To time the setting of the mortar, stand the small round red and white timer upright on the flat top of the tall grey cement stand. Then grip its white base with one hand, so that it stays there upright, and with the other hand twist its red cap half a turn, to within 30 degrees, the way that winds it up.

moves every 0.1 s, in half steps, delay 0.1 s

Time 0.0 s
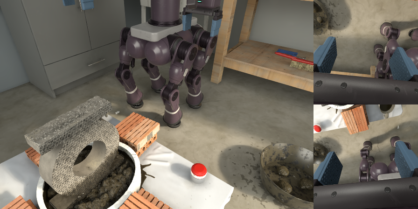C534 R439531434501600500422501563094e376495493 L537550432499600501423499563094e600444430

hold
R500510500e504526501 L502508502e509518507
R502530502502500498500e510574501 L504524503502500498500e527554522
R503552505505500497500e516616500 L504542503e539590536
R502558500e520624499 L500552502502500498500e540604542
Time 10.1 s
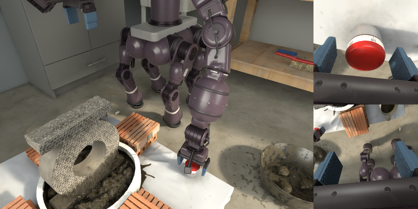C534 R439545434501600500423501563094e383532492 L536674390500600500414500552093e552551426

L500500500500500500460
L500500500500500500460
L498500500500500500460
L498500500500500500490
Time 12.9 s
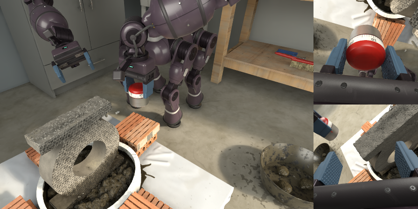C534 R435578409552535422415524454094e366537514 L482581391500600500415500553061e559502397

R498528484468478495500 L393488503e417554484
R496528483468478495500 L395504501e413554488
R496526483468478497500 L407516501e418552494
R498528486468478497500 L423524503e429546500
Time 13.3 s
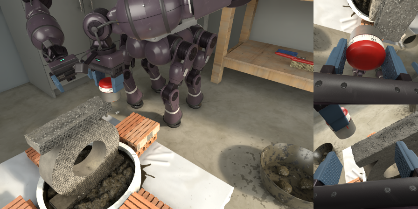C534 R435584405565515426424513436094e371537507 L460580391500600500415500553061e541514395

R498520486472480498500 L439524501e443534502
R499516490478484499500 L453518501
R499512494486490498500 L471512502
L488504500
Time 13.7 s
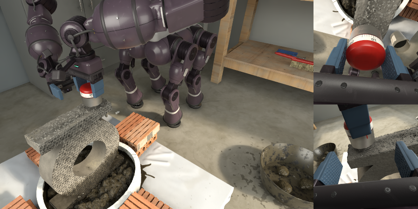C534 R434588403574502433433502426094e377538502 L448584391500600500415500553061e533519395

L498500500
hold
hold
hold
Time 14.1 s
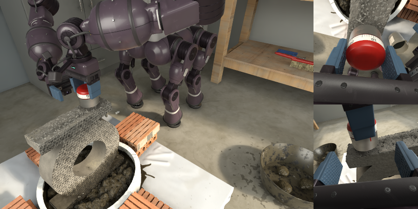C534 R434589403575500434434500425094e379539501 L447585391500600500415500553061e531520396

hold
L502504500
L502506498
L502506498
L500504498
